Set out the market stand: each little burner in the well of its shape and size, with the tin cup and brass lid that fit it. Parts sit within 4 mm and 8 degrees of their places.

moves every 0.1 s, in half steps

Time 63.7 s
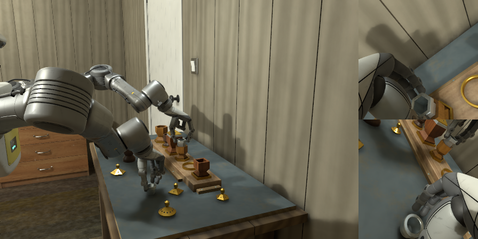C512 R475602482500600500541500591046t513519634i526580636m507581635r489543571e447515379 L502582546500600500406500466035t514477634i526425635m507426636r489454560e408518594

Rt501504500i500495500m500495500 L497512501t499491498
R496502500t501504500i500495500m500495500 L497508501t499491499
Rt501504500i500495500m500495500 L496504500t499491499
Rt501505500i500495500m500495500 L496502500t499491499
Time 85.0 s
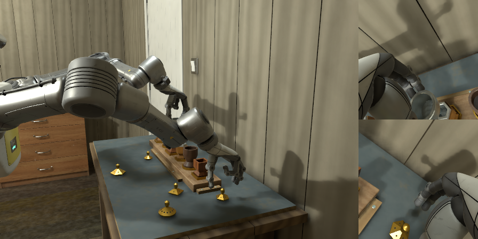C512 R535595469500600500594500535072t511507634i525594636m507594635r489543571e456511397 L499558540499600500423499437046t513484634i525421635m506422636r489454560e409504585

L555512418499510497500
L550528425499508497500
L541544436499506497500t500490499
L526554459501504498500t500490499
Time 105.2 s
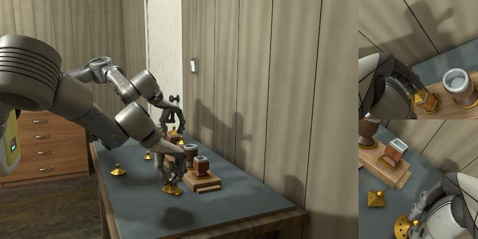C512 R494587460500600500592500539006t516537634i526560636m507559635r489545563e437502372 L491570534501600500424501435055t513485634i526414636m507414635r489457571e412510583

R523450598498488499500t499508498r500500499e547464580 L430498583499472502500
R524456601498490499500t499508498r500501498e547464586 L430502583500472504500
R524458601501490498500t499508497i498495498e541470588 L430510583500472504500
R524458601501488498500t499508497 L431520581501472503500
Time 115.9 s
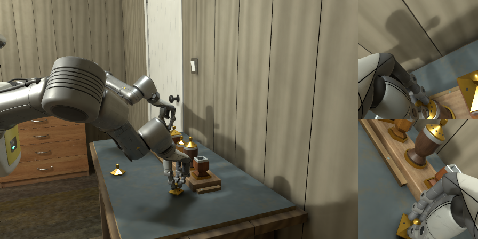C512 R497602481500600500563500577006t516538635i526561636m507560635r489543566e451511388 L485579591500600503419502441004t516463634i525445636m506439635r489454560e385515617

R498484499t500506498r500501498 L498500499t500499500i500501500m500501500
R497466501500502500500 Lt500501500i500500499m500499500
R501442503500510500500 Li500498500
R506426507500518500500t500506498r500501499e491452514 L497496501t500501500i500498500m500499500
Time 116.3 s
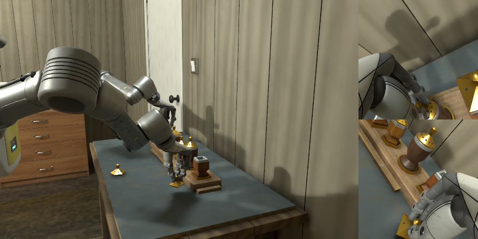C512 R498594481500600500567500574006t517538634i526561636m507560635r489544564e450507387 L485579591500600503419502441007t516464634i526444636m506438636r489454560e385515617

R510418514500528500500 L497486501t500501500i500498500
R517420522500536500500 L494472498t499504500i500496500m500496500
R528426528500538500500t500507498m500496499 L489458489t499507500i500490500m500493499r500502504
R540434535498538499500t500508498i499496499r500500499 L481454476500496500500t499509500i499488500m500490500r500501506e498472493
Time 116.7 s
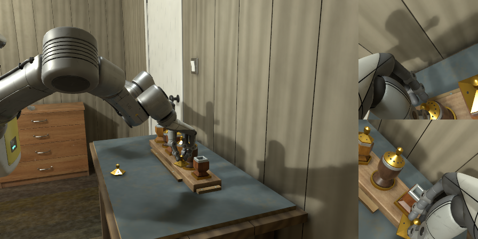C512 R503577486500600501584500554006t517538634i526561636m507560636r489545563e449498392 L484572590500600503419502441019t515470634i526437635m506432635r489455563e384512617

R548444544498536499500t500508497r500501498 L468466456500492500500t498509500i500486500m500489500r500501507e502472490
R551458547498536499500t500508498m500496498 L453482437500488500500i500489500m500493500r500501506e507480488
R551472545498534499500t500508497i499496498r500501498 L445500426498482499500t500502500r500501505e514490486
R548488542501530498500t500508498 L441512420497480501500t500499500
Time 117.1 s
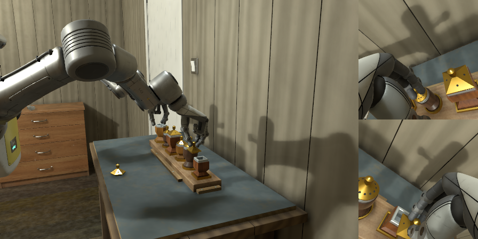C512 R514569496499600500595501530006t517539634i525561635m507560636r489546561e453493408 L474570576501600502426502433036t514476634i525424635m506424635r489456570e385507615

R537510533501520498500 L439520417499480502500
R524524522499512497500e518516548 L440526415499480502500
R512526509t500508498e512514530 L439530417499480502500
R503520503501502498500t500507498i500497499 L439530419499480502500
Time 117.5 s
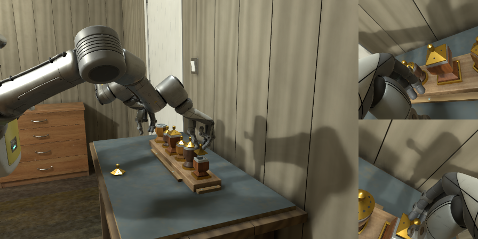C512 R519574500500600500597501522006t517539634i526561635m507560636r489546560e456495417 L461576558501600502437502423035t514475634i525424635m506424635r489456571e391508610

Rt500505498r500500501 L439530417497478501500e550510453
Rt500505498r500499501 L441532418497478501500e552510447
Rt500506498r500499502 L441532418499480502500e551498438
Rt500506499i499498500m499497499 L441532418499480502500e551484427
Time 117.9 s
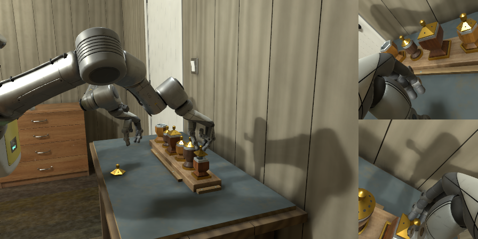C512 R519575500500600500598500522006t517538634i526561635m507560635r489546562e456496417 L449583541501600501450501414035t514475634i525424635m506424635r489456571e402508599

L441532420497482501500e545464416
L446532428499484502500e540474423
L457532443499490502500e534500438
L470530461499494502500e526518465
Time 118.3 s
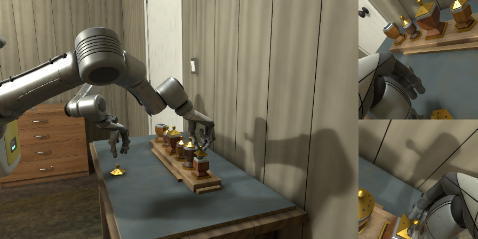C512 R519575500500600500597500522006t517539634i526561636m506560636r489546563e456495417 L439590527501600500458501409035t514475634i525424635m506424635r489456571e410504583

L483524483
L491518495
hold
Rt500505498i499496498
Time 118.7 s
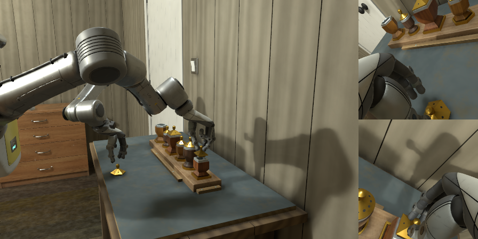C512 R519575500500600500597500522006t517539634i526561636m506560636r489546563e457495417 L438593525500600500459500409035t514475634i525424635m506424635r489456571e413507580

Rt500505498
Rt500505498
Rt500506498i500498499
Rt500506499
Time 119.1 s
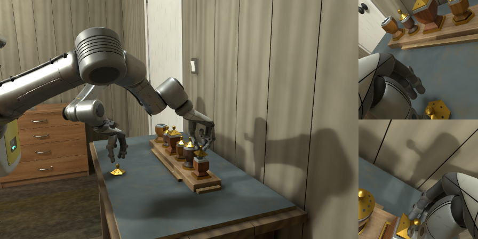C512 R519575500500600500597500522006t517539634i526561635m506560636r489546563e457495417 L438593525500600500459500409035t514475634i525424635m506424635r489456571e413507580

Rt499505499 L497500503
Rt499505499
Rt499505498
Rt499505498 L497498501
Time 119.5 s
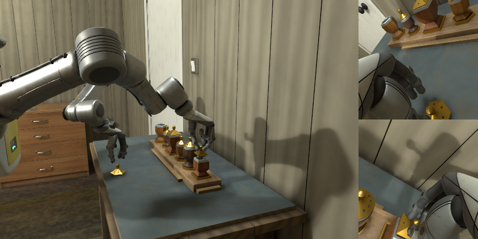C512 R519575500500600500597500522006t517539634i526561635m506560636r489546563e457495417 L438593525500600500459500409035t514475634i525424635m506424635r489456571e413507580

Rt499505498
Rt499505499 Lt500498500i500501500m500501500
R496500499499498497500t499505499 L497506501t501494500i500504500m500504500
R496504499495496496500t499505499 L497514501i500505500m500505500
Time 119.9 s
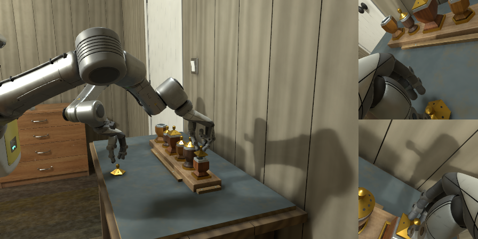C512 R519576500501600499597499523006t517539634i526561635m506560636r489546563e457496417 L438594526500600500459500409029t515472634i525426635m506426635r489456571e413508580

R498508499497496497500t499505498 L497522501t501495500i500505500m500505500
R497508501t499505498 L497526501t501496500i500505500m500505500
R497508501t499505498 L497526501t501496500i500505500m500505500
R497506501t499505499 L498520499t501496500i500505500m500505500
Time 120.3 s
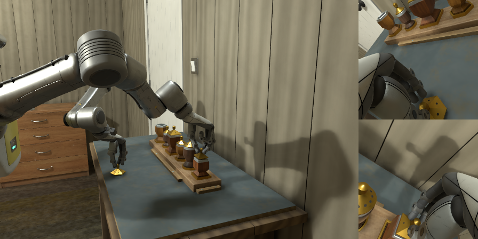C512 R519578500502600499597499525006t517539634i526561635m506560636r489546563e457497417 L438600526500600500459500409017t516466634i525433635m506433635r489456571e414512580

R497504501t499505499 L498512499t501496500i500505500m500505500
Rt499505499 L497506501t501496500i500505500m500505500
Rt499505499 Lt501495500i500505500m500505500
Rt499505498 Lt501495500i500505500m500505500
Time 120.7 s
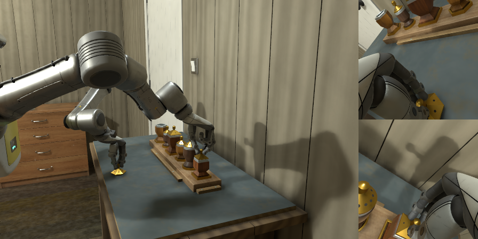C512 R519578500502600499597499525006t517538634i526561635m506560636r489546563e457497417 L438601526500600500459500409008t516462635i526438636m506439636r489456571e415513580

Rt499505498 Lt500501500i500501500m500505500
Rt499505498 Lt500497499i500502499m500501499
Rt499505499 Lt501491497i499504498m500502498r500500498
Rt499505499 Lt501491498r500500497
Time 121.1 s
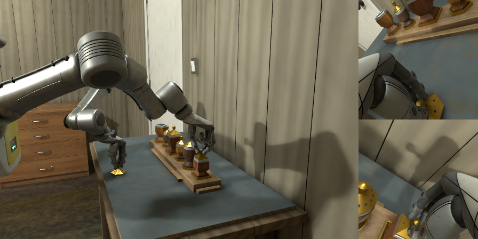C512 R519578500502600499597499525006t517538634i526561635m506560636r489546563e457497417 L438601526500600500459500409006t517462634i526439636m506440635r489456570e415513580

R496498500t499505499 Lr500500497
Rt499505498 Lt501493498r500500497
Rt499505498 Lt501493498r500500497
Rt499505498 Lt501493498i499505499r500500497
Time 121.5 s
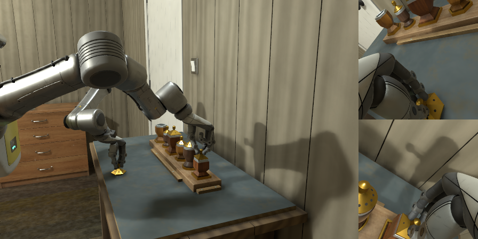C512 R519578500502600499597499525006t517539634i526561635m506560636r489546563e457497417 L438601526500600500459500409006t517461634i526439636m506440635r489456567e415513580

Rt499504499 Lt501493498m500503499r500499497
R497498501t500502500i500499500m500499500 L497490501t501493498
R497500501t500499500i500501500m500501500 L497480501t501493498i499505498r500499498
L503468514t501493498r500499498
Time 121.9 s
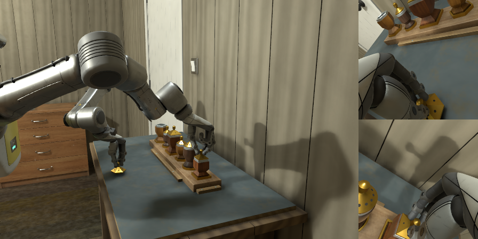C512 R519579500502600499597499525008t516537634i526562635m506561636r489546563e457498417 L438599526500600500459500409005t517461634i526439636m507440635r489455563e414512580

Rt500499500i500501500m500501500 L509458531500502500500
R497490501498500499500t500499500i500501500m500501500 L521456557500506500500t501491497
R496478500t500498500i500503500m500503500 L530460580500508500500t501491497m500504498r500499499
R489460502500502500500t499495500i500506500m500507500r500499502 L534464590500512500500t501491497e441474576
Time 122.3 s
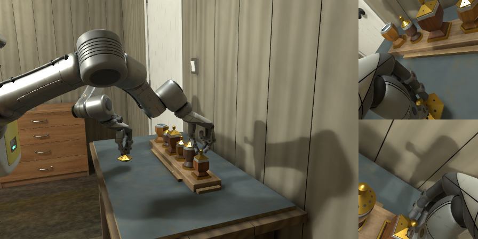C512 R519576500502600498597499524012t516536634i526564635m506563636r489545563e457497417 L444590540500600500455500411005t517461634i526439636m507440635r489454561e406506591

R477446500500506500500t499491500i500509500m500511500r500499505 L536464593500514500500t501492497i498506498r500499499
R453440495500514500500t498489500i499511500m500512500r500499506 L536462593501514498500
R428442492502524501500t498488500i499512500m500512500r500499505e478454496 L537462595501516498500
R411454492502528501500t498488500i500511500m501511500r500499504e477454498 L537464593501516498500
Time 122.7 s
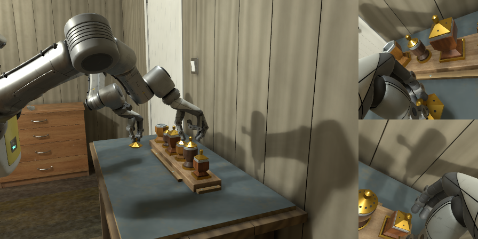C512 R508564499502600499599498511039t514523634i526578635m506578636r489544569e453489414 L452582560499600500444500417005t517461634i525439636m507440635r489453561e392502606

R403464491501528503500t498490500i500510500m501510500e478460500 L537464593501514498500
R401476490501528503500t499494500e479464505 L537464593501514498500
R404482489499526504500t500498500e481466512 L537464593501516498500
R414488491499522504500e484472513 L537464593501516498500
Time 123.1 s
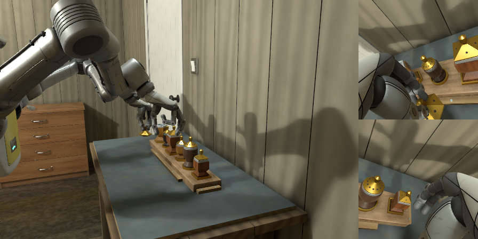C512 R487559497501600500600499492055t513515634i526586635m507586636r489543571e447480414 L461575581499600500435500424005t517461634i525439636m507440635r489453561e379500616

R428490492499516502500 L538464591498514499500
R448494495499508502500 L538464591498514499500
R467496496 L538464591501514498500
R484500496 L537468589501514496500e483502511
